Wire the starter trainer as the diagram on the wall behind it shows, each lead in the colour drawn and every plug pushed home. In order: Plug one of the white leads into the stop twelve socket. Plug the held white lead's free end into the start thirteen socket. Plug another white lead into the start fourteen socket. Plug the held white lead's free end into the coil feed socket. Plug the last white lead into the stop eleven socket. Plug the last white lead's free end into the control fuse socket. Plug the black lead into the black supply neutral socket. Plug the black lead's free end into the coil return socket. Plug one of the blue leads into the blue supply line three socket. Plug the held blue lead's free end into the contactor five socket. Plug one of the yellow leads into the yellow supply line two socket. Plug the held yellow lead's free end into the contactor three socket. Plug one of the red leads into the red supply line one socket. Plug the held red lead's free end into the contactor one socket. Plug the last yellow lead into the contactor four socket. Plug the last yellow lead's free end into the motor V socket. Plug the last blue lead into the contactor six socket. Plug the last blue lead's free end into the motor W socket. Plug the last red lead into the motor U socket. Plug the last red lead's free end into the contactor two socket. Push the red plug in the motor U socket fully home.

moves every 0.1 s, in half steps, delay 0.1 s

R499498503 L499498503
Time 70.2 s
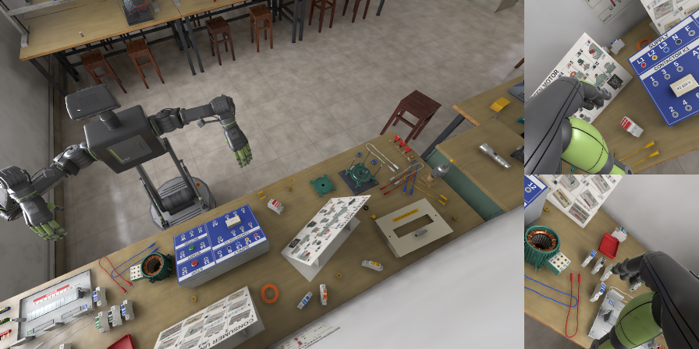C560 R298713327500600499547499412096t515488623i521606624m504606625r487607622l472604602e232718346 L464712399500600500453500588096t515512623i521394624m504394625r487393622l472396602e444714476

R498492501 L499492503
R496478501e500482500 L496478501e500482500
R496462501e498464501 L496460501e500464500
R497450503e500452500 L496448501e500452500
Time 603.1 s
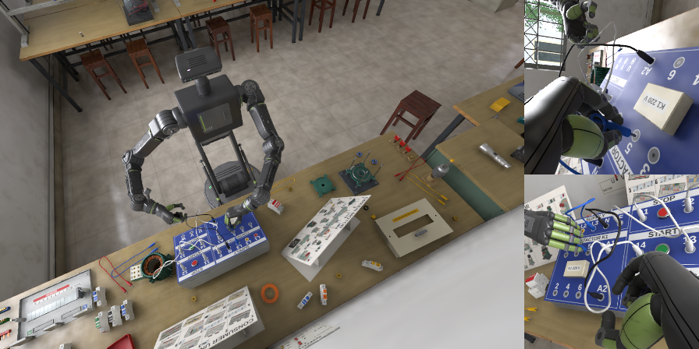C560 R395773359577551538546497411012t517528606i517566607m506543574r490540566l479539560e316759431 L454774339479578440598512482000t513457624i522440627m504450624r487452622l472450609e505742432

hold
Lm501503499
Lt503484493r500501500
L501498502499498496500
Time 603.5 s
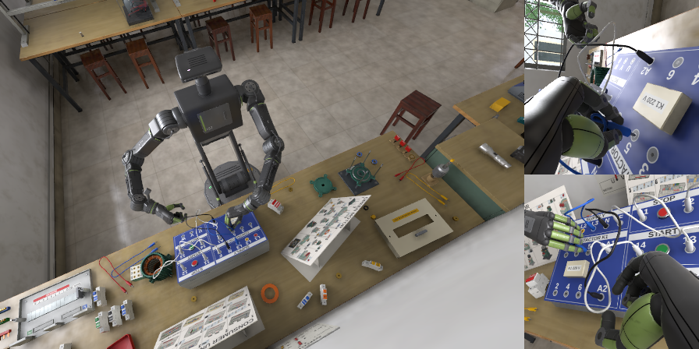C560 R395773359577551538546497411012t517528606i517566607m506543574r490540566l479539560e316759431 L454774339479578440598513482000t514457624i523440627m504450624r487452622l472450609e505743432

L496500501497498493500
L498502501495498493500
L500506500t503483493i497518494l500501500
L504508499499500498500t503481492i497519493m500504498
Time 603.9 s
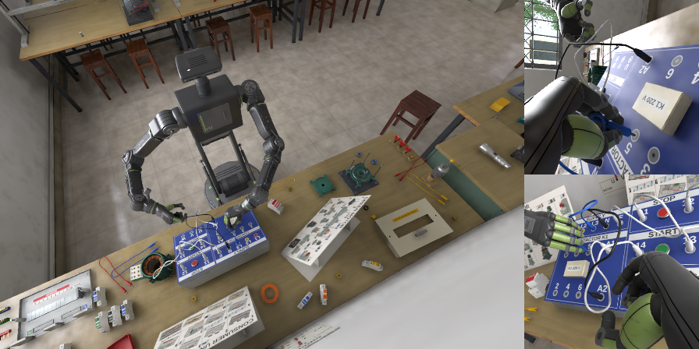C560 R395773360577551538546497411012t517528606i517566607m506543574r490540566l479539560e316759431 L453774339483577439598508483000t514456623i523439627m504450625r487453622l472450609e505743433

L505510496
R503498501 L506510493
L505508496
L507508497
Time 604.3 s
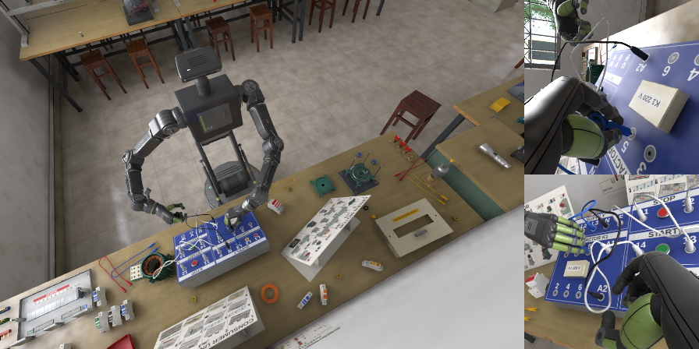C560 R395773360577551538546497411012t517528606i517566607m506543574r490540566l479539560e316759431 L453776338483577439598508483000t514456623i523439628m504450625r487453622l472451609e504742432

hold
L505508496
hold
hold
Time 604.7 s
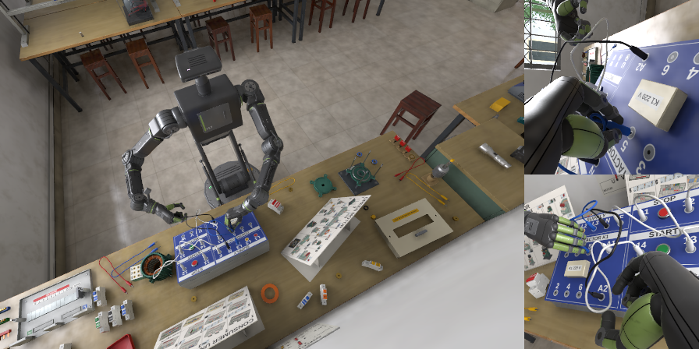C560 R395773360577551538546497411012t517528606i517566607m506543574r490540566l479539560e316759431 L454776338483577439598508482000t514456623i523439628m504450625r487453622l472451609e504742432

L506504498
L504502499i497519493
Lt503490496i498513495m500499499r500495500l499495501
Lt502505500i499500499m500491501r499487501l499488501
Lt501516501i499495498m500486501r499484500l499481501
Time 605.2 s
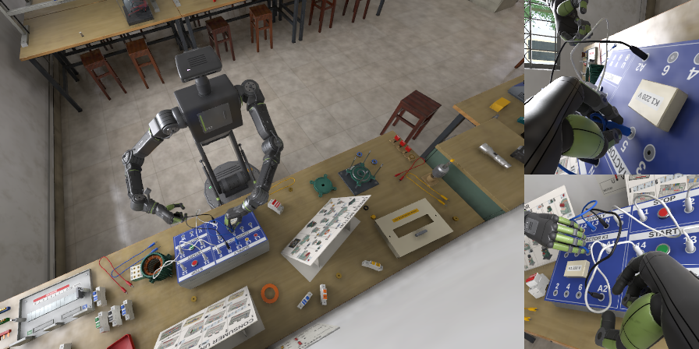C560 R395773360577551538546497411012t517528606i517566607m506543574r490540566l479539560e316759431 L454776338483577439598508483000t514456623i522439627m504449625r487452622l472450609e504742432

Lt501519502i499495498m500488501r501489500l500487500
Lt500515501i499496498m500487500r501491499l501494499
Lt500506500i499498499m500493500r501495500l501496499
Lt500501500m500497500
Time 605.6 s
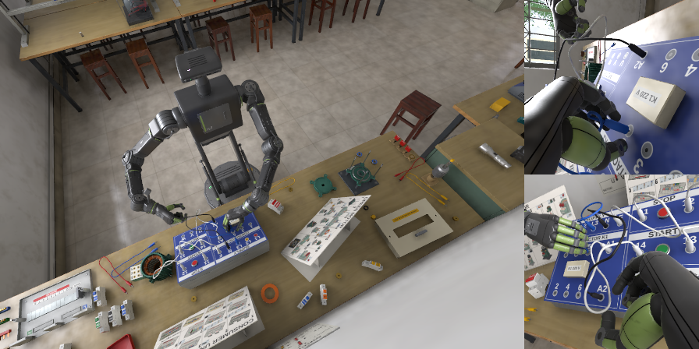C560 R395773359577551538546497411012t517528606i517566607m506543574r490540566l479539560e316759431 L454777337483577439598508483026t515474624i522432625m504434625r487435621l472434609e504743432

Li500501500
hold
Lm500501500
hold
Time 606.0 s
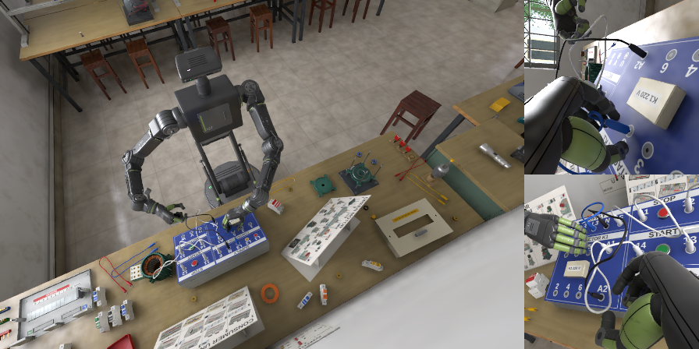C560 R395773359577551538546497411012t517528606i517566607m506543574r490540566l479539560e316759431 L454776337483577439598508483026t515474625i521433625m504433625r487433622l473430609e504743432

hold
L498498505488500496500e515502507
L495498508477500490500
L492498514472500487500
L490498514471500485500
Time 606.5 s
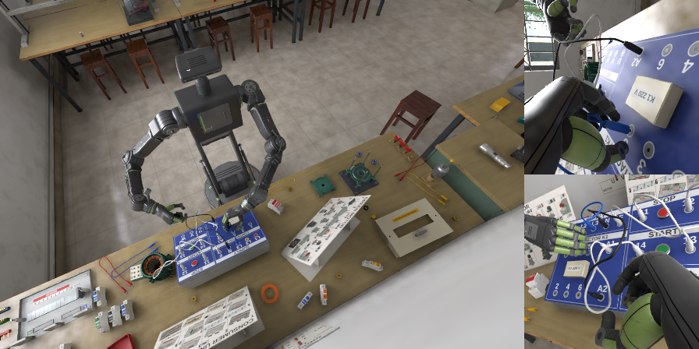C560 R395773359577551538546497411012t517528606i517566607m506543574r490540566l479539560e316759431 L453776338488569429598499483026t515474625i521433625m504433625r487433622l473430609e509745435

L492498512471500485500
L493498509472502489500
L497498508483502494500
L500498504
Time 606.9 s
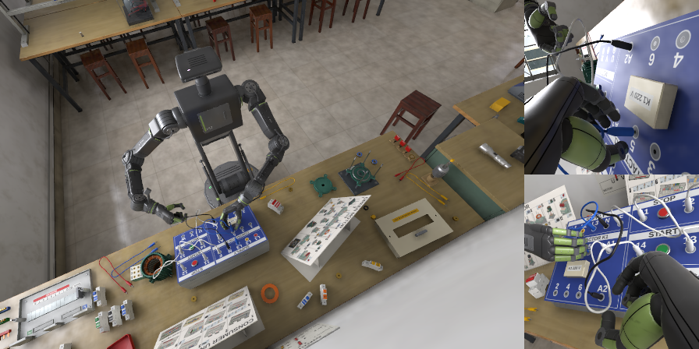C560 R395773360577551538546497411012t517528606i517566607m506543574r490540566l479539560e316759431 L452776339493557418598488483026t515474625i521433625m504433625r487433622l473430609e512747438

hold
Lt500494500i500504500m500504500r500505500l500505500
hold
Li500504500m500505500r500506500l500505500
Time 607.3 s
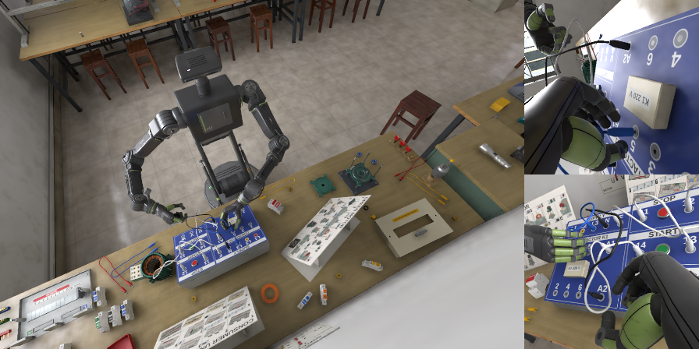C560 R395773359577551538546497411012t517528606i517566607m506543574r490540566l479539560e316759431 L452776339493556417598487483019t515470625i521436625m504436625r487437622l472434609e513748439

Lt500495500i500504500m500505500r500506500l500505500
Lt500495500i500504500m500505500r500506500l500505500
Lt500495500i500504500m500505500r500506500l500505500
Lt500495500i500504500m500505500r500506500l500505500
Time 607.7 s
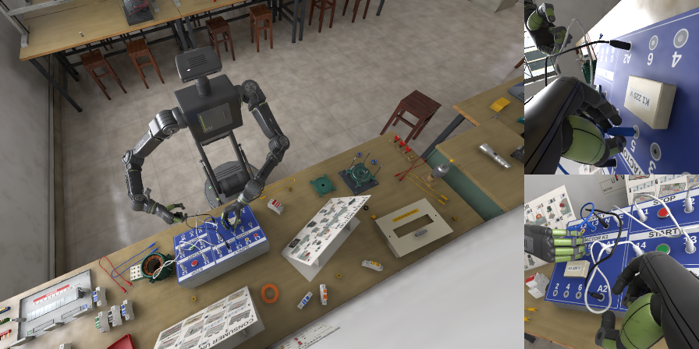C560 R395773359577551538546497411012t517528606i517566607m506543574r490540566l479539560e316759431 L452776339493556417598487483008t515464625i521440625m504442625r487444622l472440609e513748439

Lt500499500i500504500m500505500r500506500l500505500
Li499500500m500505500r500506500l500505500
Lt500494498i499502499m500501499r500502500l500504500
Lt501485495i499506498m500502498
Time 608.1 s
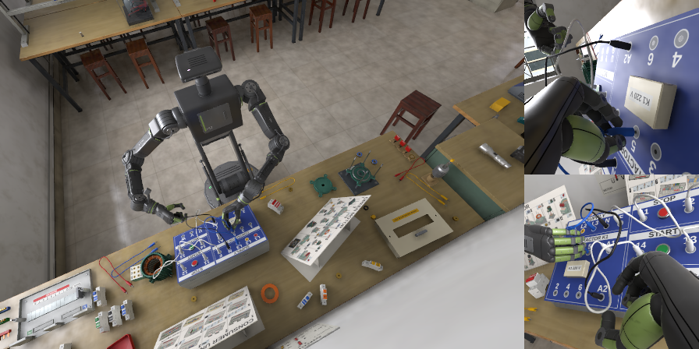C560 R395773360577551538546497411012t517528606i517566607m506543574r490540566l479539560e316759431 L452776339493556417598487483006t515464625i521442625m504446626r487450622l472446609e513748439

Lt502478492i500510496m501504497
hold
hold
Li499510497
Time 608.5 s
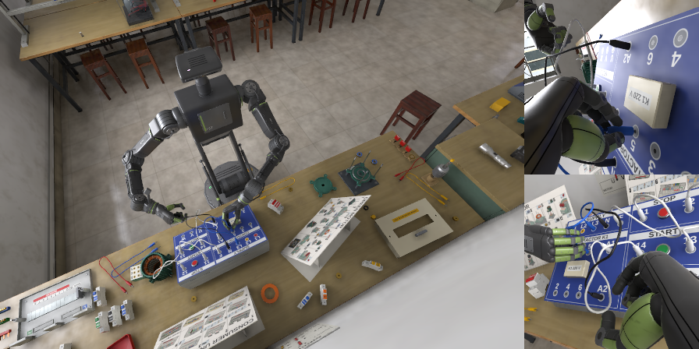C560 R395773359577551538546497411012t517528606i517566607m506543574r490540566l479539560e316759431 L452776339493556417598487484003t515461624i522442625m504445625r487449622l472447609e513748439

hold
L503502501t502480493
L507508497
L511514494t502479491i499512495m500506497
L512520491t503479491m500507497
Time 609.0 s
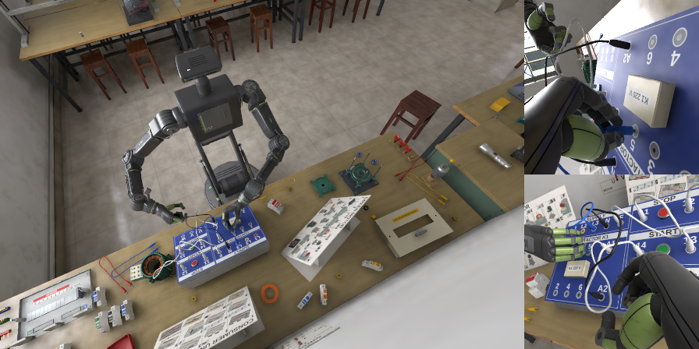C560 R395773360577551538546497411012t517528606i517566607m506543574r490540566l479539560e316759431 L452776338493555417598488483002t514460624i521441626m504444625r487449622l472447609e512748439

L511524489t503479491
L511524489
L511524489
L514524486
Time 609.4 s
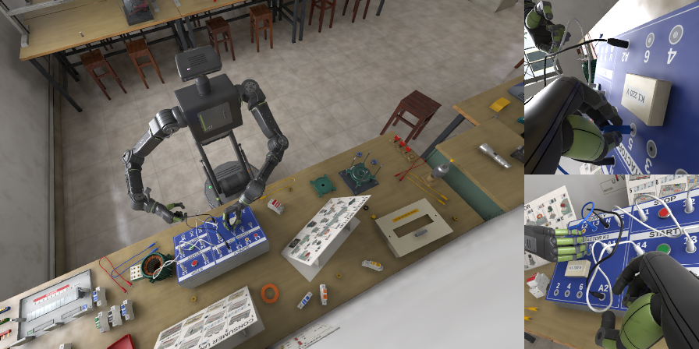C560 R395773360577551538546496411012t517528606i517566607m506543574r490540566l479539560e316759431 L453777338492555417598488483002t512459623i521441625m503443626r487449622l472447609e511749439

L512526487
L508528493
L506528493
L509526490
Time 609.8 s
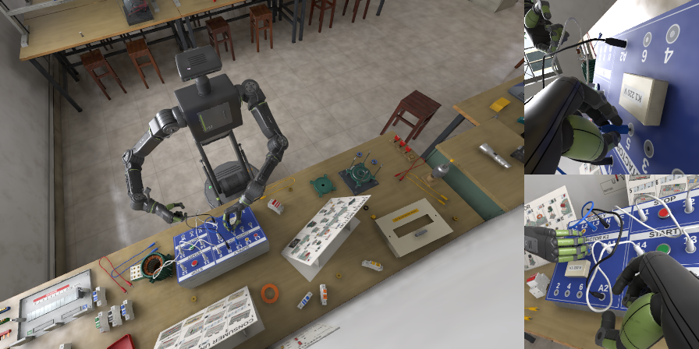C560 R395773360577551538546496411012t517528606i517566607m506543574r490540566l479539560e316759431 L453778338492555417598488483001t510458623i521441625m503442627r487449622l472447609e511749439

L506516493
L500500500
L497494503
L497494503
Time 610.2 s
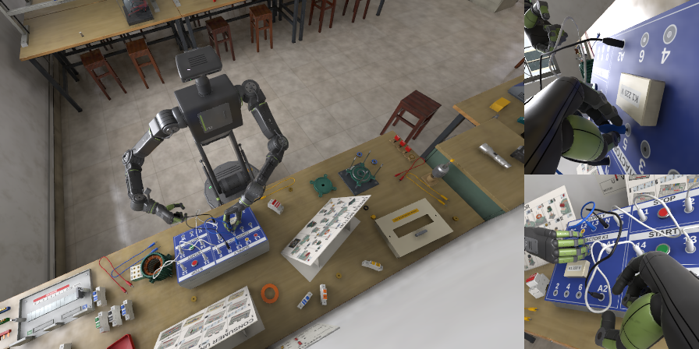C560 R395773359577551538546497411012t517528606i517566607m506543574r490540566l479539560e316759431 L453778338493556417598487483001t511458623i522441625m503442627r487449622l472447609e511749439

hold
hold
L500496500
L502498499t506481492
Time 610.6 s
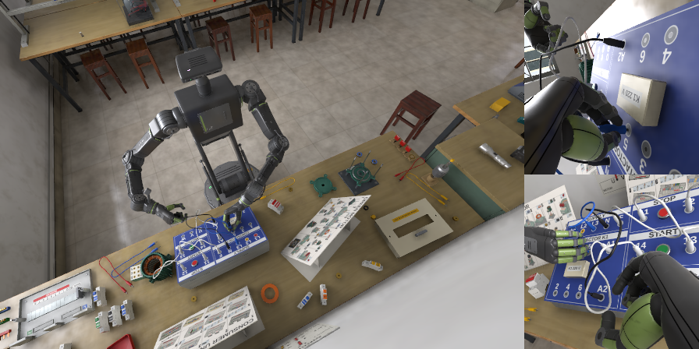C560 R395773359577551538546497411012t517528606i517566607m506543574r490540566l479539560e316759431 L453778338493556418598487483001t511458623i522441625m504442627r487449622l472447609e512749439

Lt505489496i499508498m501505497r500496500l500497500
Lt504504500i499499500m500497499r500492500l499492500
Lt504514501i500493500m500493498r500488500l500489500
Lt504515501i499492500m500491499r501492499l500488500
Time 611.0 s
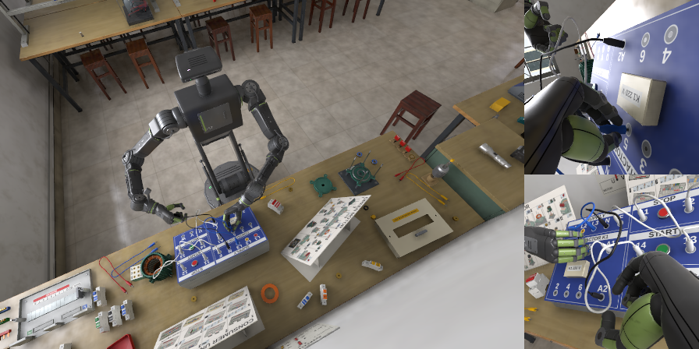C560 R395773360577551538546497411012t517528606i517566607m506543574r490540566l479539560e316759431 L453778337493556417598487483009t514463624i521439625m504439625r487442622l472440609e511749439

Lt502513501i499492500r500491500l501492500
Lt500505500i500497500m500497500r500494500l500495500
Lt499501500
Lt499499500i500501500
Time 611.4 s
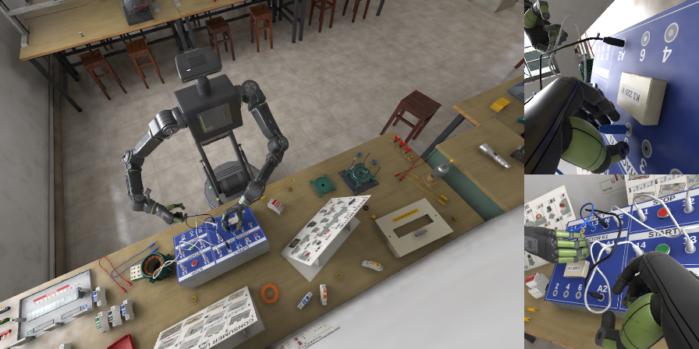C560 R395773359577551538546497411012t517528606i517566607m506543574r490540566l479539560e316759431 L453778337493556417598487483026t515474624i521432625m504433625r488433622l472431609e511749439

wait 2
L500494504
L498488505502498499500
L496486506
L496486506
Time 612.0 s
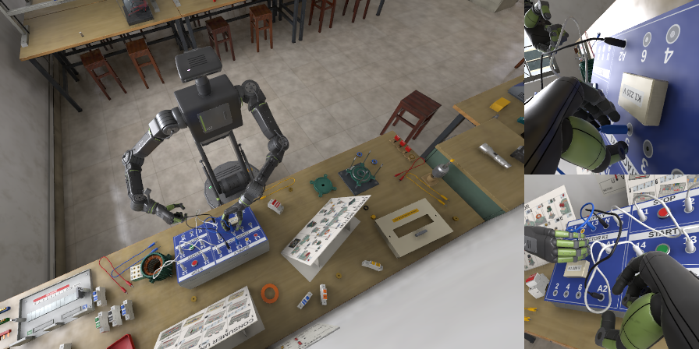C560 R395773359577551538546497411012t517528606i517566607m506543574r490540566l479539560e316759431 L453777338494557418598487484025t515474624i521433625m504433625r488433622l472431609e512748438

L498490505
hold
hold
Lt500495500i500505500m500504500r500505500l500505500
hold
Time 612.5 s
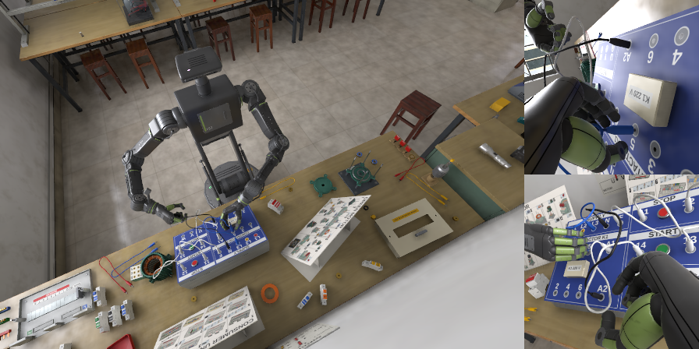C560 R395773359577551538546497411012t517528606i517566607m506543574r490540566l479539560e316759431 L452776338494557418598487484025t515473624i521433625m504433625r488433622l472431609e512748438

Lt500495500i500505500m500505500r500505500l500506500
Lt500496500i500505500m500505500r500506500l500506500
Lt500496500i500505500m500505500r500505500l500506500
Lt500496500i500506500m500505500r500506500l500506500
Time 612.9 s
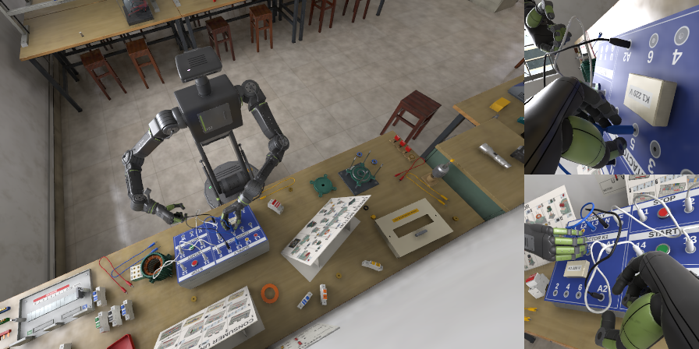C560 R395773359577551538546497411012t517528606i517566607m506543574r490540566l479539560e316759431 L452776338494557418598487484013t515467624i521440626m504439625r488440622l472439609e512748438

L501498504t500496500i500501500m500505500r500506500l500506500
Lt500495500m500505500r500506500l500506500
Lt500500499m500505500r500506500l500506500
Lm500505500r500506500l500505500
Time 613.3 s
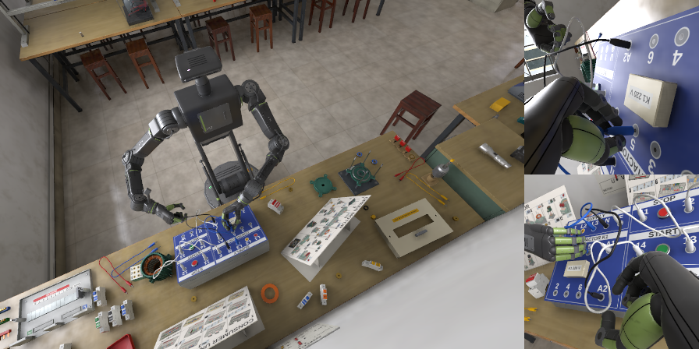C560 R395773360577551538546497411012t517528606i517566607m506543574r490540566l479539560e316759431 L452776338494557418598487484006t515464625i521440626m504445625r487447622l472447610e512748438

Lt500502500m500505500
Lm500505500
Lt500497500i500504499m500501500r500500499l501499500
Lt501490497i500508498m501502498l501500500
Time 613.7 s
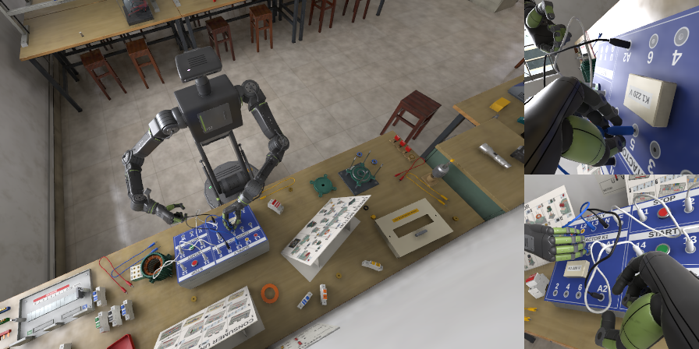C560 R395773359577551538546497411012t517528606i517566607m506543574r490540566l479539560e316759431 L452776338494557418598487484005t515466625i521441626m504451626r487452622l472450610e512748438

Lt502484495i500511497m501504498r500501500
Lt502484495
Lr500501500
Li498512496m500503498
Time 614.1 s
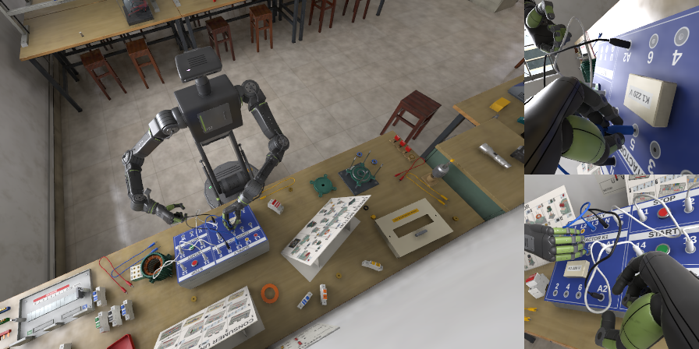C560 R395773359577551538546497411012t517528606i517566607m506543574r490540566l479539560e316759431 L452776338494557418598487484000t515462624i522441626m504452625r487453622l473450610e512748438

Lt502485495m500503498
hold
L505504496t502484494i499513495m500503498
L508510493
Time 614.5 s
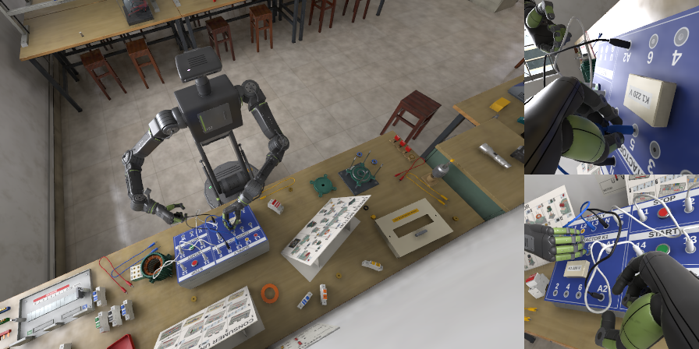C560 R395773359577551538546497411012t517528606i517566607m506543574r490540566l479539560e316759431 L452776338494557418598487484000t515461624i521441626m504453624r487453621l473450610e512748438

L510514492t502483493i499515495m501504498
L511518489499498498500t503481492
L511520489i499517494m501505498
L510520492
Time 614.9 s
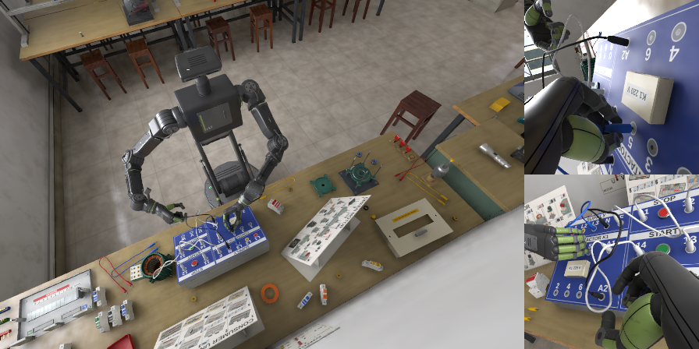C560 R395773360577551538546497411012t517528606i517566607m506543574r490540566l479539560e316759431 L453777337494556417598487484000t514459623i521439627m505452625r487453621l473450610e510748438

L511516494
L513512495
L510512503
L507512508
